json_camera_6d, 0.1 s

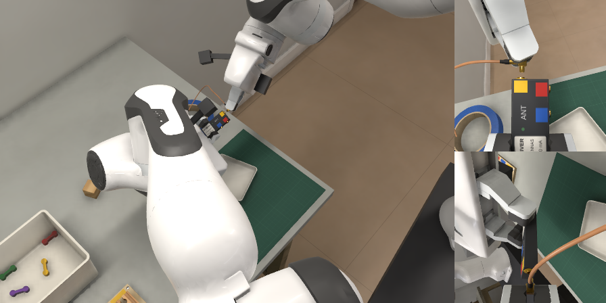R 11 -97 1005, -41 90 11, 19 -3 98, 5. L -40 -46 1005, 63 -27 73, 60 76 -23, 24. Camera 1004, 1 -55 -84
{"right": {"position": [0.011, -0.097, 1.005], "rotation": [-0.892, -0.424, 0.157, 0.188, -0.032, 0.982], "gripper": 0.005}, "left": {"position": [-0.040, -0.046, 1.005], "rotation": [0.490, -0.586, -0.645, 0.603, 0.762, -0.234], "gripper": 0.024}}

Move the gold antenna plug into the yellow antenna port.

{"right": {"position": [0.011, -0.098, 1.005], "rotation": [-0.891, -0.425, 0.156, 0.187, -0.032, 0.982], "gripper": 0.000}, "left": {"position": [-0.041, -0.045, 1.005], "rotation": [0.490, -0.586, -0.645, 0.604, 0.762, -0.234], "gripper": 0.000}}
